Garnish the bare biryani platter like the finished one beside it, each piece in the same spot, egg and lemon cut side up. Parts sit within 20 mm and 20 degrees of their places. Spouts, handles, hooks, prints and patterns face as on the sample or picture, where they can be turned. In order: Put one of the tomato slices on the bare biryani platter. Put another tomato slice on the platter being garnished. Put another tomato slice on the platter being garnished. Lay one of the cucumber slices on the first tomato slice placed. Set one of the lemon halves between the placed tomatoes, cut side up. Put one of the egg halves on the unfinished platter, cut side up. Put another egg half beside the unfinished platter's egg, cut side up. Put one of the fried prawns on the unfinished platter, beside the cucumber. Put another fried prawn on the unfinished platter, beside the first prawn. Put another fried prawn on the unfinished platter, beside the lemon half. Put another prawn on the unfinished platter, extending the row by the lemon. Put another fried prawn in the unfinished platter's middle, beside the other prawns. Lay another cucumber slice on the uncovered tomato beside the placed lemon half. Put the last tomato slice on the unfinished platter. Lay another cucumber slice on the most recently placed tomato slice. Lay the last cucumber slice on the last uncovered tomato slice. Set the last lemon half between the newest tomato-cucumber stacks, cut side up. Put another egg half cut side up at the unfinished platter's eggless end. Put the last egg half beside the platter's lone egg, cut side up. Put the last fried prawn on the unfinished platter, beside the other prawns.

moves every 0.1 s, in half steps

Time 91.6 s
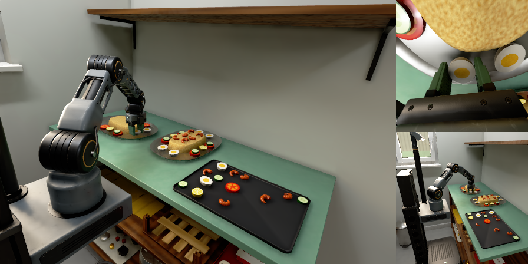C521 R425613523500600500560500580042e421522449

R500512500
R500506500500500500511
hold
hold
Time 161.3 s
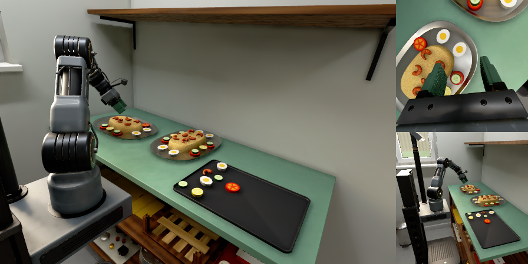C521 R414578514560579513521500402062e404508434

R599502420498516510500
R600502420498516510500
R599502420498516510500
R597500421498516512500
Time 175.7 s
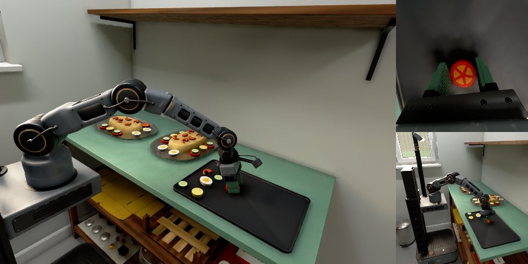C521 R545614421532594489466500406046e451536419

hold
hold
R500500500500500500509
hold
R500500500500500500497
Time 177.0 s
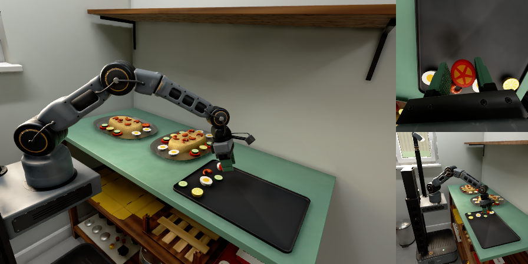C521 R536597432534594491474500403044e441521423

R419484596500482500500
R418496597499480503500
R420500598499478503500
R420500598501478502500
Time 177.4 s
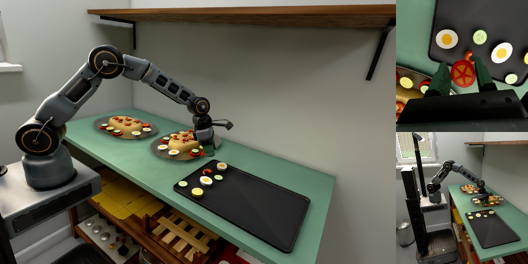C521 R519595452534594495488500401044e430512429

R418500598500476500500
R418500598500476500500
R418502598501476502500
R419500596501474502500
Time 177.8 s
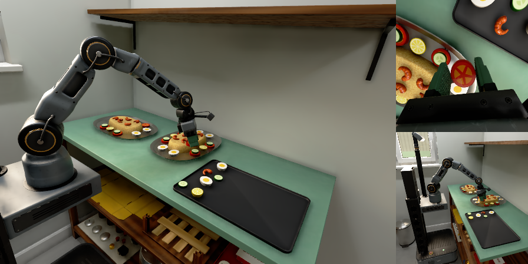C521 R504595469535594500502499400044e420507435

R418500598500472500500
R418500598500472500500
R420500598501474502500
R418500598501474502500
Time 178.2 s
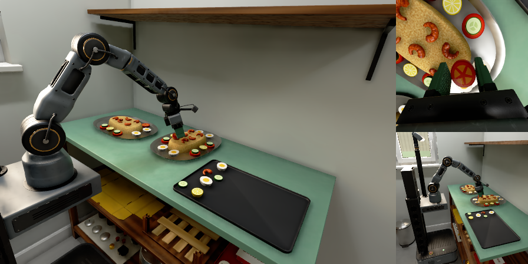C521 R485595492534594508524499403044e413505441

R418500598503472501500
R418500598502472499500
R419500596500472500500
R419500596501472502500
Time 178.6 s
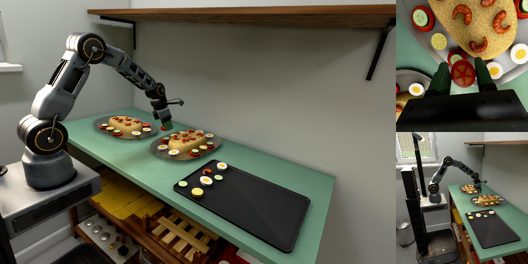C521 R468595512532594514543499410044e407505447

R418502598501472502500
R418500598500474500500
R418500598500474500500
R419500596501476502500
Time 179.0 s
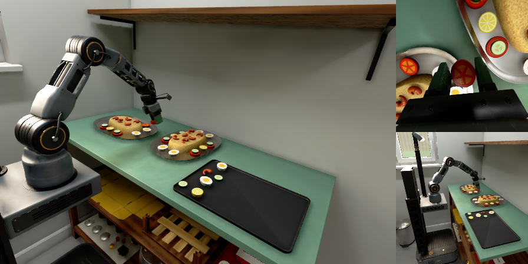C521 R450595532528594520559499419044e403508456

R419500596501476502500
R418500598502476499500
R418500597502476499500
R418502597501478502500
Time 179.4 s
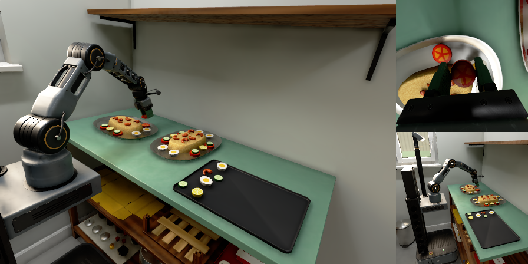C521 R433595552524594525572499431044e398515466

R418504598501480502500
R418506598500482500500
R420510593500482500500
R424518587502484499500
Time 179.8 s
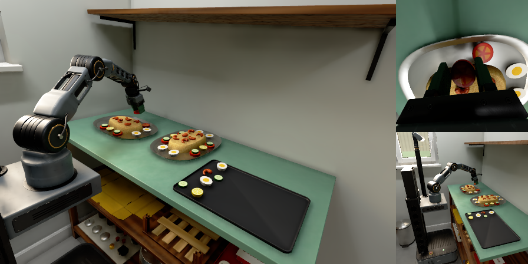C521 R416596572520594527581499441044e393527478

R437526575503488501500
R458530553501492502500
R475532533500494500500
R490520513
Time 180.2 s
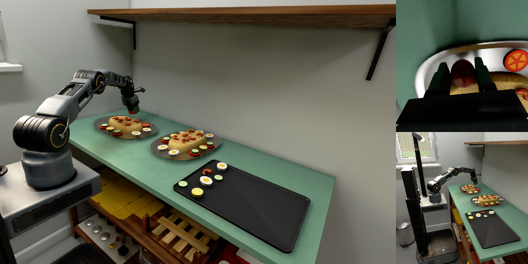C521 R406602584518594528585499447044e389542486

R497508503
hold
hold
hold
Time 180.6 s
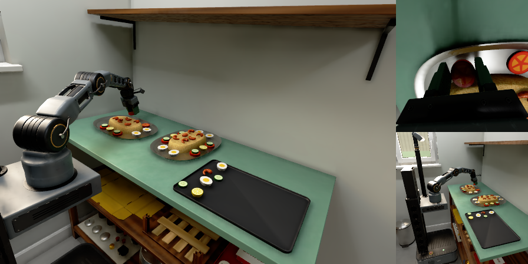C521 R405603584518594529585499447044e389543487

R497514499
R497532499
R497544499
R500540500
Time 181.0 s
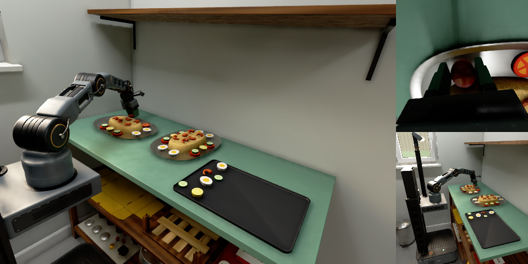C521 R405608584518594529585499447044e389544487

R500532500
R500524500
R500514500
R500506500501500502519
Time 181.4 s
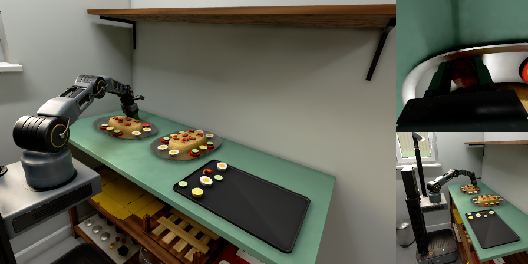C521 R405614584518594529585500447044e389547488

hold
R502500499500500500500
R500500500
hold
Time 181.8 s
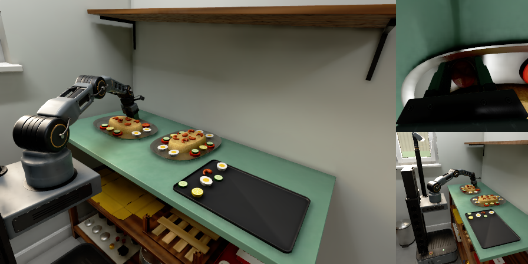C521 R405614584518594529585500447044e389547488

hold
hold
hold
hold
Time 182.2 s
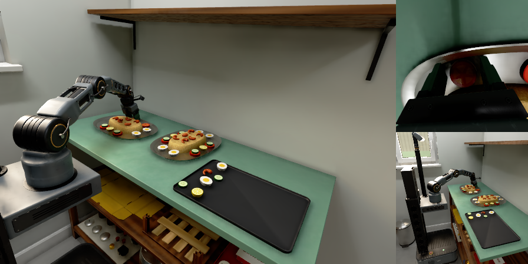C521 R405614584518594529585500447061e389547488

hold
hold
hold
R502480499
R505458496
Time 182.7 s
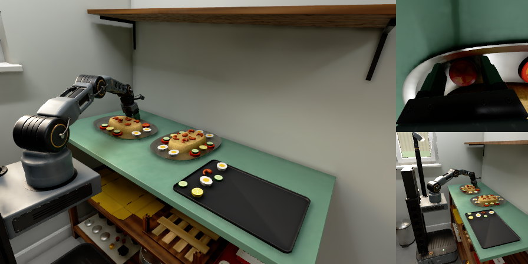C521 R405612584518594529585500447063e389546488

R517434479502504499500
R535428459500510500481
R557434434500514500500
R574456414500516500500
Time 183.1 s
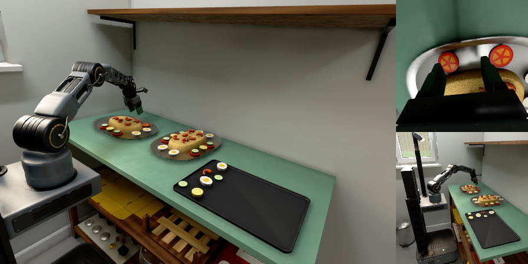C521 R414599574520594528581500441063e391532481

R582478402500516500500
R584490401498518501500
R585498400498520501500
R585500400498522501500
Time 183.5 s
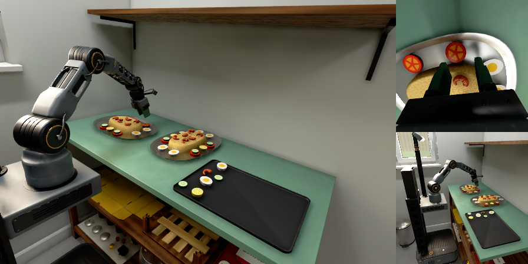C521 R431597554523594525572501431044e397517468

R585500398500524500500
R585500400499524498500
R585500400497526499500
R584500401498526501500
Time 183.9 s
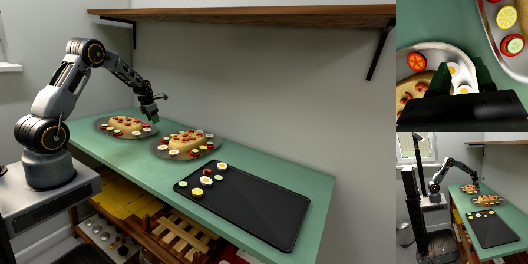C521 R447597535527594521561500421044e402509458

R584500401500526500500
R585500400500526500500
R585500400499526498500
R584500401497526499500
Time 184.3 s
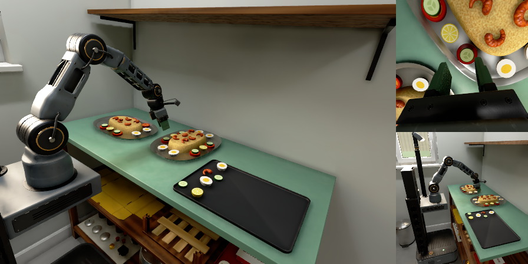C521 R467597512531594515543501410044e407506449

R584500401498528501500
R585500398500528500500
R585500400499526498500
R583500399499526498500
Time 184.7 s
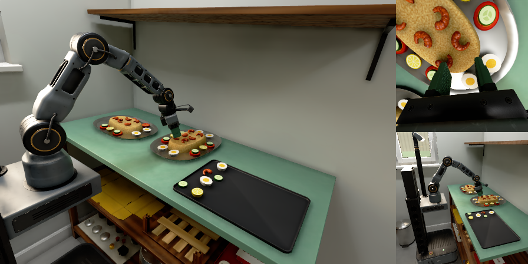C521 R484597491533594509525500403044e412505441

R585500400500526500500
R585500400500526500500
R585500398498524501500
R584500401497522499500
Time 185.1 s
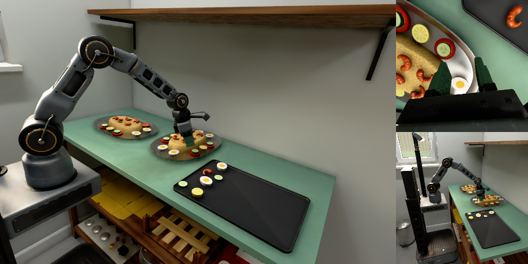C521 R502597471534594503508500400044e420506435

R584500401499522498500
R584504401500522500500
R584510401500520500500
R582516403499518498500
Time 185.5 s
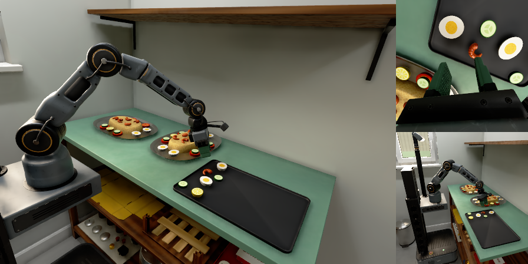C521 R519598450534594498492501400044e429511429

R575528411499514498500
R562540426500512500500
R541546449500508500500
R522542475499506498500
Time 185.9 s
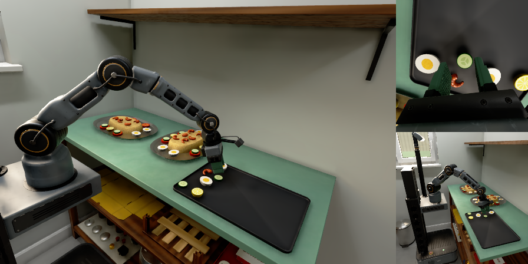C521 R530606436533594496485501401044e439520424

R508524492
hold
hold
R499500503
